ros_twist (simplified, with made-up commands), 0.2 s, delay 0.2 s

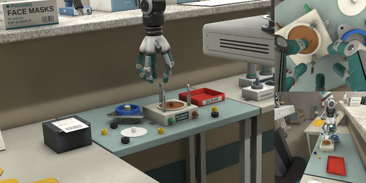R 582 58 158, 0 0 -100, 99 12 0, 59, tips 0 -45 147, 32 -10 147, 19 26 147, -20 28 147, -32 -10 147. Base. Camera -678 972 532, 81 -53 -26, -56 -82 -6

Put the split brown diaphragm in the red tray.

twist: {linear: {x: -0.044, y: -0.064, z: -0.015}, angular: {x: -0.04, y: 0.01, z: -0.20}}
gripper: {position: 0.033}
thumb: {thumb_x: 0.000, thumb_y: 0.033, thumb_z: -0.005}
index: {index_x: -0.012, index_y: 0.004, index_z: -0.004}
middle: {middle_x: -0.005, middle_y: -0.005, middle_z: -0.004}
ring: {ring_x: 0.011, ring_y: -0.013, ring_z: -0.004}
little: {little_x: 0.012, little_y: 0.005, little_z: -0.004}
cmd_vel: {linear: {x: 0.000, y: 0.000}, angular: {z: 0.00}}
